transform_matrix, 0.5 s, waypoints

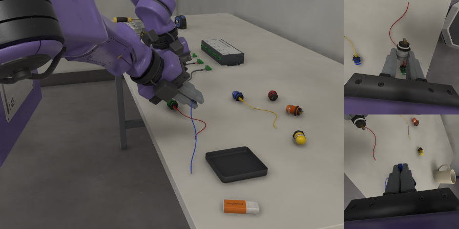R 495 -35 130, 71 33 -63, 70 -22 68, 7. L 477 116 92, 25 2 -97, -97 -5 -25, 23. Camera 391 -768 437, 7 90 -42, 100 -8 -1
right matrix: -0.087 0.702 0.706 0.495 0.918 -0.219 0.331 -0.035 0.387 0.677 -0.626 0.130; gripper: 0.007
left matrix: 0.051 -0.967 0.251 0.477 -0.999 -0.046 0.023 0.116 -0.010 -0.252 -0.968 0.092; gripper: 0.023

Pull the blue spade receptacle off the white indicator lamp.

right matrix: 0.305 0.760 0.573 0.519 0.852 -0.487 0.191 -0.073 0.424 0.430 -0.797 0.126; gripper: 0.000
left matrix: 0.266 -0.912 0.311 0.435 -0.964 -0.253 0.082 0.143 0.004 -0.322 -0.947 0.027; gripper: 0.000
